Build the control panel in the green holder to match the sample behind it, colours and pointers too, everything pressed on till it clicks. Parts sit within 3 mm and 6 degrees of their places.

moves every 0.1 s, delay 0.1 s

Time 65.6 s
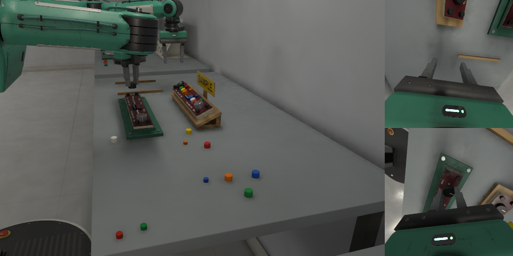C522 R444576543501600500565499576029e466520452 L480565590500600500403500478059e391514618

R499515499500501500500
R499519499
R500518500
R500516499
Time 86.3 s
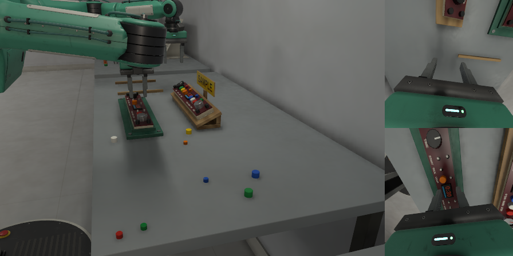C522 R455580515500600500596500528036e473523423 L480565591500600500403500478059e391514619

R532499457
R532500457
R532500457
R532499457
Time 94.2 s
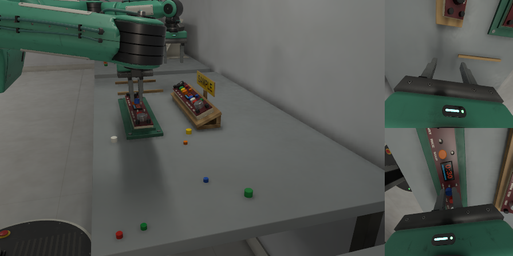C522 R455579502500600499596500529017e474521411 L480565591500600500403500478059e391514619

hold
R500506500
R500513500
R500515500
R500513499
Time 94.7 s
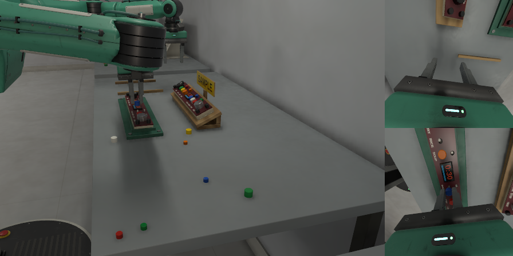C522 R455582502500600499596500529017e474523411 L480565591500600500403500478059e391514619

R499514499
R499514499
R499508499
hold
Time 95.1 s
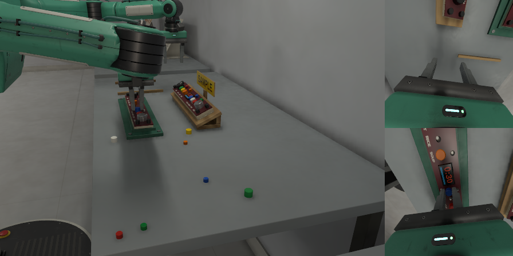C522 R455587502501600499596500529017e473525412 L480565590500600500403500478059e391513619

hold
R499504499
R499501499500500500515
R499500499500500500506
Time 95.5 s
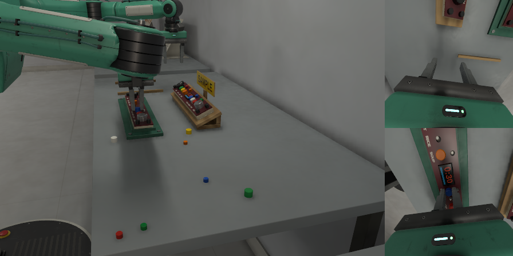C522 R455587502501600500596500529017e473525412 L480565590500600500403500478059e391514619

hold
R500500499
R499497499
R500487499
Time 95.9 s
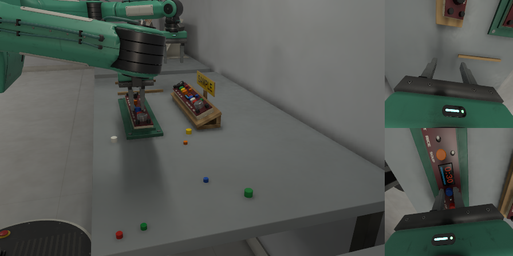C522 R455587502501600499596500529022e474525412 L480565591500600500403500478059e391514619

R501476497
R506481489
R512493478500500500513
R521499467
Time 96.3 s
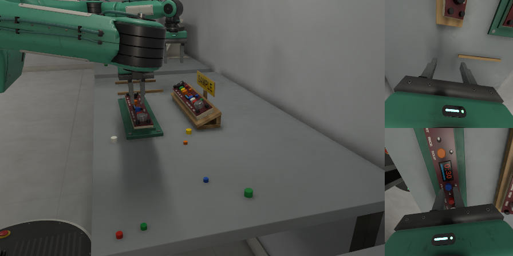C522 R456580501501600499596500529023e474522409 L480565591500600500403500478059e391514619

R527499458
R530499454
R530500453
R530500453
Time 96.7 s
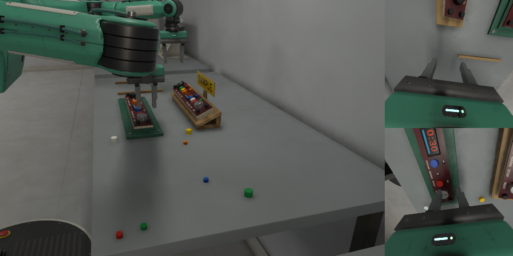C522 R467580485501600500596500529036e472521392 L480565590500600500403500478059e391514619

R530500453
R530500454
R530500453e484493463
R530500453
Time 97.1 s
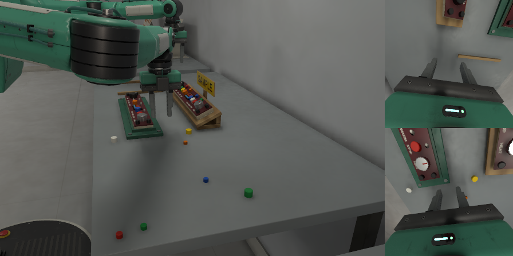C522 R481580465500600500596500529036e466519373 L480565590500600500403500478059e391514619

R529499454
R529500455
R530499454
R530500454
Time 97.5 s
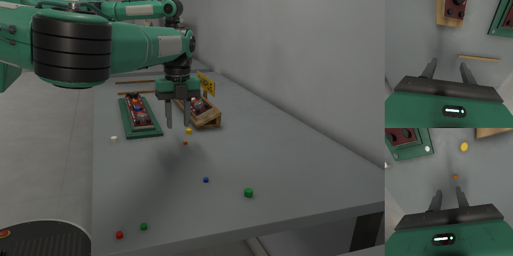C522 R494581446500600500596500529036e459517360 L480565590500600500403500478059e391513619

R530500454
R530500453
R529499454
R530499454e492495490
